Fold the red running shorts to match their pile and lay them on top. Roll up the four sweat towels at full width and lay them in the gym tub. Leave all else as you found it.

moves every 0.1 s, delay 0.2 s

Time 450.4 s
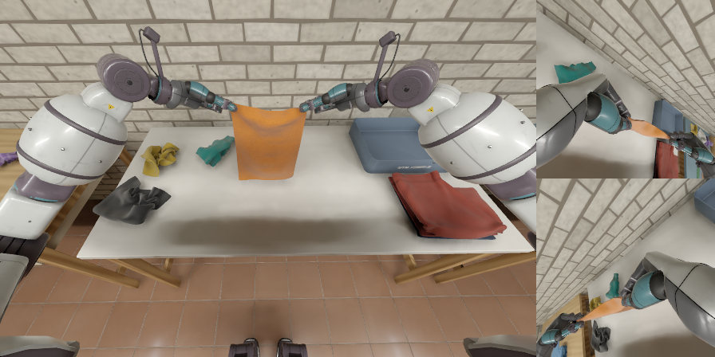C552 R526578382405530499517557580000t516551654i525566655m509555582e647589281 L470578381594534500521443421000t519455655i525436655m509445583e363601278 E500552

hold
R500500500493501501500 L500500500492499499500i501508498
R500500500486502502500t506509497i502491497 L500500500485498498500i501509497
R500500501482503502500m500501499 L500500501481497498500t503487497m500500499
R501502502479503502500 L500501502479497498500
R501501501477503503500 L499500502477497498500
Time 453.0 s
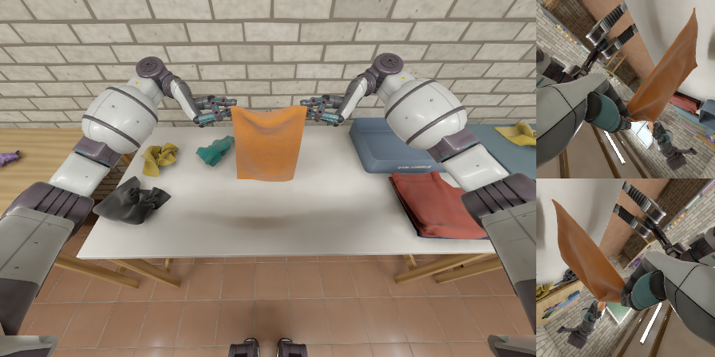C552 R526579382400495504494536407000t517550654i526565655m509556580e626590305 L469579380599491507490465593000t518454655i526435655m509445581e379597299 E500552

R500500498474504505500 L500500498474496496500
R500500498474504505500 L500501498473496496500
R500501498473504504500 L499500498474496495500
R500500498473504504500 L500500498474496495500e491510484
R500500498475503505500 L500499498475496496500
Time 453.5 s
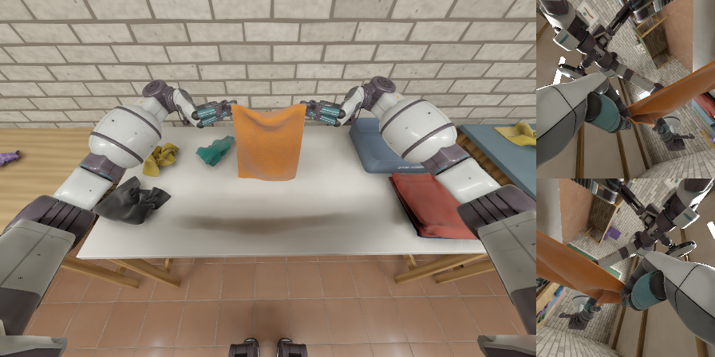C552 R526579381401494515486486402000t518550654i526566655m509556580e627595300 L470579380597490520482515597000t518454655i526435655m509445581e378603293 E500552

R500500499485502503500 L500500499484498497500
L500500499495499498500
R500500501500501501500
hold
hold
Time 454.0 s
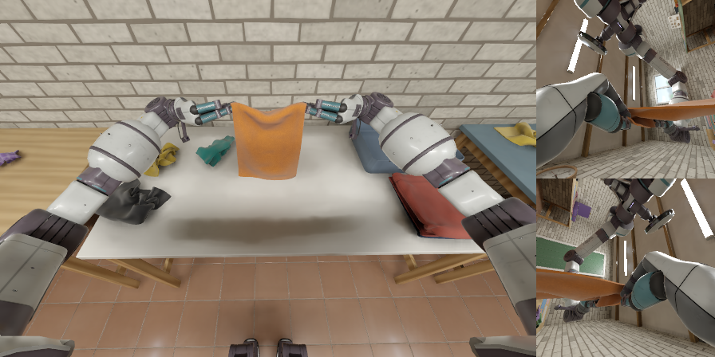C552 R526578381402496521483453413000t518550654i526566655m509556580e629599296 L469578380596492528479548585000t518454655i526435655m509445581e374606287 E500552

R499499499489502502500e506500493 L500499499490498498500
R499500498477503504500 L501499498479497496500
R500500497473504504500 L501500497474496496500
R500499498473504504500 L500498498473496496500
R500499499473504505500 L500498499473496495500
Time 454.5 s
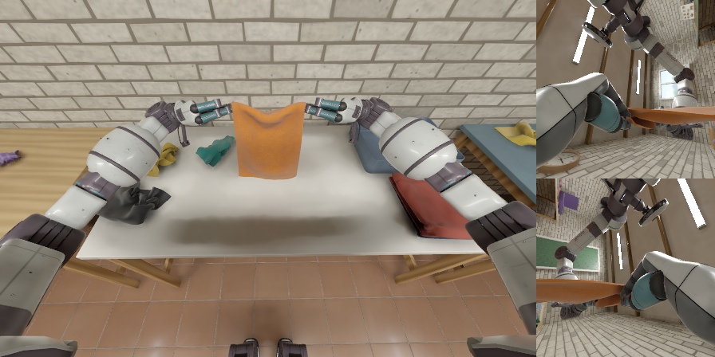C552 R526579381403497524483439423000t518550654i526566655m509556580e631600292 L470579380595493531479560577000t518454655i526435655m509445581e373608284 E500552

R500500499473504505500 L500500499473496495500
R500499499473505504500 L500499499473496496500
R500498499473505504500 L500498499473496496500
R500499499473504504500 L500498498473495496500
R500500499473504504500 L499499499473495496500
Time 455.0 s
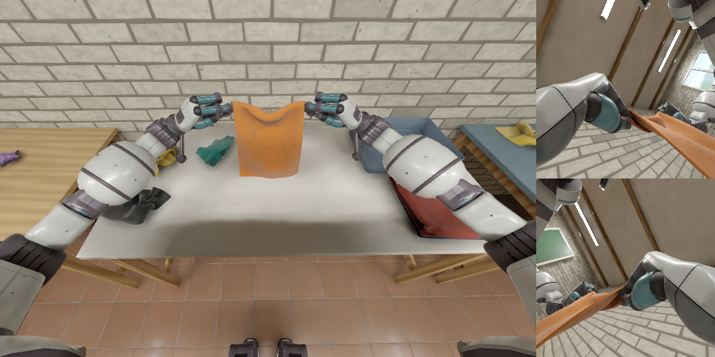C552 R525578381405506530483409463000t518550654i526566655m509556580e638601282 L470579380592504539481591536000t517454655i526435655m509445581e366609272 E500552

R500499499473504505500 L499498499473496496500
R500499500473505504500 L500499500473496496500
R500499500473505504500 L501499500473495496500
R500498499473504504500 L500498500473495496500
R500498499473504504500 L500498500473496496500
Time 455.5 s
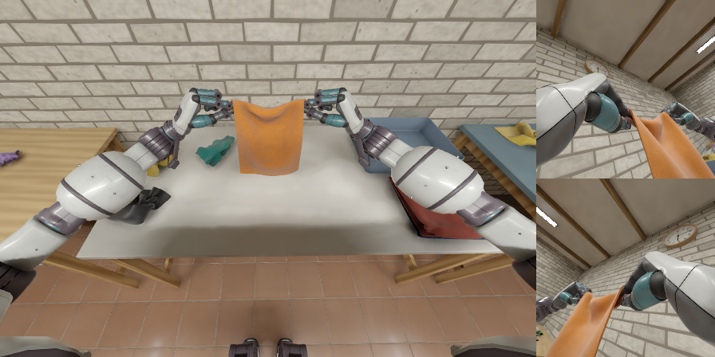C552 R525578381406516531488402514000t518550654i526566655m509556580e645599273 L470578380590516540488598486000t517454655i526436655m509445581e358606263 E500552

R500499500473505504500 L500499500474496496500
R500500501473505503500 L500499500473495497500
R500499501474504503500 L500498501473495497500
R500497501474504504500 L500497501473496497500
R501499501473504504500 L499499501473496497500
